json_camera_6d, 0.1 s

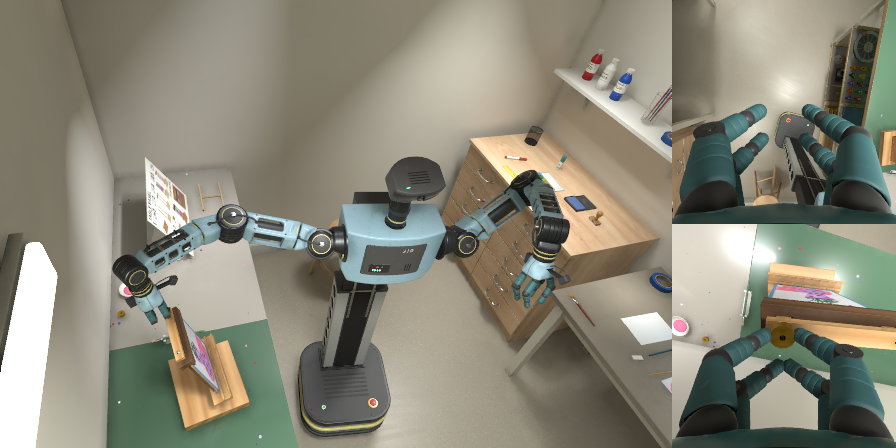R -522 267 1325, 5 66 75, 54 62 -58, 20, tips 19 -19 130, 19 17 131, -19 6 127, -19 -6 127. L 552 210 1275, -7 89 45, -90 13 -41, 36, tips 19 26 131, 19 -26 131, -19 -26 131, -19 26 131. Base. Camera 1589, 12 -70 -70
{"right": {"position": [-0.522, 0.267, 1.325], "rotation": [0.842, -0.433, 0.320, 0.536, 0.617, -0.576], "gripper": 0.020, "thumb": [0.019, -0.019, 0.130], "index": [0.019, 0.017, 0.131], "middle": [-0.019, 0.006, 0.127], "ring": [-0.019, -0.006, 0.127]}, "left": {"position": [0.552, 0.210, 1.275], "rotation": [0.420, 0.441, -0.793, -0.905, 0.132, -0.405], "gripper": 0.036, "thumb": [0.019, 0.026, 0.131], "index": [0.019, -0.026, 0.131], "middle": [-0.019, -0.026, 0.131], "ring": [-0.019, 0.026, 0.131]}, "base": [0.000, 0.000, 0.000]}

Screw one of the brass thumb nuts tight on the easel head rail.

{"right": {"position": [-0.525, 0.260, 1.331], "rotation": [0.996, -0.090, 0.019, 0.081, 0.775, -0.627], "gripper": 0.005, "thumb": [0.019, -0.009, 0.127], "index": [0.019, -0.002, 0.123], "middle": [-0.019, 0.000, 0.124], "ring": [-0.019, 0.000, 0.123]}, "left": {"position": [0.552, 0.210, 1.275], "rotation": [0.420, 0.441, -0.793, -0.904, 0.131, -0.406], "gripper": 0.036, "thumb": [0.019, 0.026, 0.131], "index": [0.019, -0.027, 0.131], "middle": [-0.019, -0.026, 0.132], "ring": [-0.019, 0.026, 0.131]}, "base": [0.000, 0.000, 0.000]}
